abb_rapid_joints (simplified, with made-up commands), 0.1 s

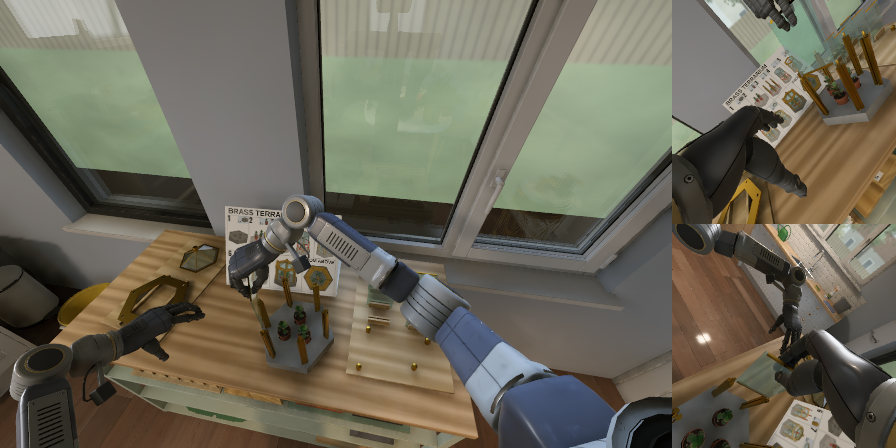R joints -5 61 -50 62 80 -77 -56, 472 159 306, 1 16 -99, -26 95 15, 0, tips 16 41 123, 24 52 125, 7 52 125, -10 43 56, -22 42 51. L joints 86 23 -51 84 72 -82 -75, 446 354 174, 26 -22 -94, -72 60 -34, 96, tips 15 12 123, 21 -106 124, 4 -106 125, -13 -107 122, -28 -104 102. Torso joints 732. Base. Camera 118 -6 801, 75 -7 -65, -9 -100 0
T_ROB_R: MoveAbsJ [-4.8,61.5,-49.6,62.2,80.2,-77.3,-55.7], v10, fine, tool0;
T_ROB_R: g_MoveTo 0.0;
T_ROB_R: Set_thumb [15.6,40.9,123.4];
T_ROB_R: Set_index [23.9,51.9,125.4];
T_ROB_R: Set_middle [6.6,52.0,125.0];
T_ROB_R: Set_ring [-10.4,43.4,55.7];
T_ROB_R: Set_little [-21.9,41.6,51.3];
T_ROB_L: MoveAbsJ [86.0,22.8,-51.0,83.7,72.3,-81.7,-74.8], v10, fine, tool0;
T_ROB_L: g_MoveTo 96.0;
T_ROB_L: Set_thumb [15.1,12.0,123.1];
T_ROB_L: Set_index [21.1,-105.7,124.2];
T_ROB_L: Set_middle [4.0,-106.2,125.3];
T_ROB_L: Set_ring [-12.5,-106.9,121.5];
T_ROB_L: Set_little [-28.1,-104.4,102.2];
Set_torso [731.5];
Set_base [0.0,0.0,0.0];

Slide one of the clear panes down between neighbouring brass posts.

T_ROB_R: MoveAbsJ [-4.8,60.9,-49.7,61.8,80.0,-76.9,-56.3], v30, fine, tool0;
T_ROB_R: Set_thumb [21.6,82.0,96.3];
T_ROB_R: Set_index [16.8,27.1,111.5];
T_ROB_R: Set_middle [3.5,30.1,110.2];
T_ROB_R: Set_ring [-10.6,43.7,55.3];
T_ROB_R: Set_little [-21.1,40.8,52.2];
